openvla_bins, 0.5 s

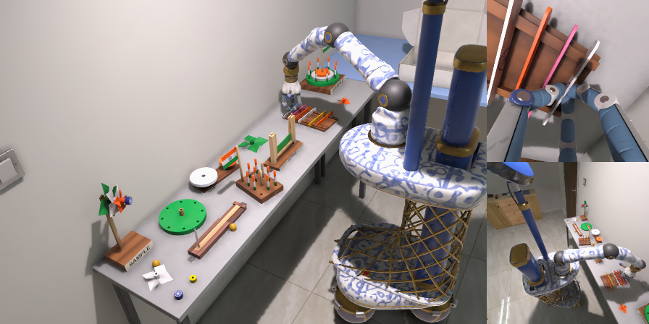R 234 -258 2136, 8 80 60, -75 -34 56, 2, tips 0 -12 146, 6 4 147, -8 5 146. Base. Camera 1106, -11 -80 -59

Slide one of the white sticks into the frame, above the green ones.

127 118 121 128 128 128 67 128 143 116 111 118 108 145 118 109 128 128 128
